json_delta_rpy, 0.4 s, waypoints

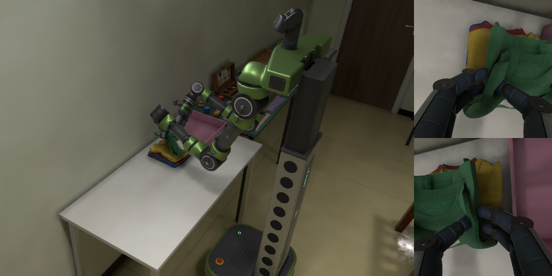R 591 -53 164, 17 15 -97, -4 -99 -16, 3, tips 0 -19 144, 12 0 145, -12 0 145. L 593 94 166, 18 -14 -97, 5 -99 15, 2, tips 0 19 144, 12 -1 146, -12 -1 146. Base. Camera -409 1514 1328, 39 -74 -55, -86 -51 8

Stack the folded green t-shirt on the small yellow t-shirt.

{"right": {"position": {"x": 17.1, "y": -0.4, "z": -24.0}, "rotation": {"roll": 0.2, "pitch": 3.3, "yaw": 0.0}, "grip": 0.00, "thumb": {"thumb_x": 0.0, "thumb_y": 22.0, "thumb_z": -8.9}, "index": {"index_x": 0.0, "index_y": -14.2, "index_z": -7.7}, "middle": {"middle_x": 0.0, "middle_y": -14.2, "middle_z": -7.6}}, "left": {"position": {"x": 18.5, "y": 1.3, "z": -24.1}, "rotation": {"roll": -0.3, "pitch": 3.4, "yaw": 0.0}, "grip": 0.00, "thumb": {"thumb_x": 0.0, "thumb_y": -20.5, "thumb_z": -8.4}, "index": {"index_x": 0.0, "index_y": 14.9, "index_z": -8.0}, "middle": {"middle_x": 0.0, "middle_y": 15.3, "middle_z": -8.5}}}
